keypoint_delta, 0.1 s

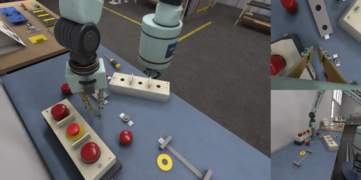R -141 515 344, -1 100 0, 96 1 28, 25. Base. Camera 569, 6 74 68, 100 -8 0

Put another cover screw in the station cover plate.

R496502501506500487494500512 B500500500
